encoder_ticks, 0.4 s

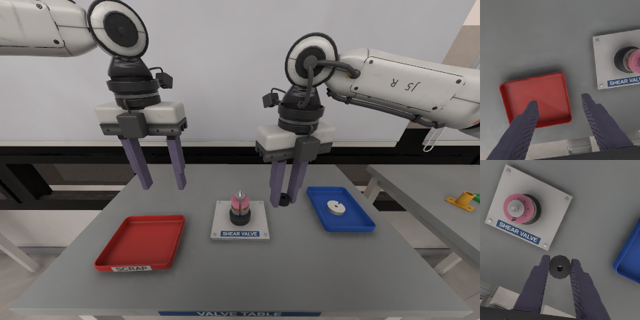R joints 111 27 -85 97 -70 102 -125, 425 -93 129, 1 0 -100, 29 -96 0, 31. L joints 137 33 -116 95 128 -91 52, 435 169 163, 0 0 -100, 0 -100 0, 65. Torso joints 252. Base. Camera 160 1 384, 86 1 -51, 1 -100 0
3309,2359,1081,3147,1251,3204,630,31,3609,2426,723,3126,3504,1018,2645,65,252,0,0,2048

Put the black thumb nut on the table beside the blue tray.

3292,2543,1026,3340,1230,3150,817,1,3554,2257,751,3011,3531,1052,2699,65,251,0,0,2048
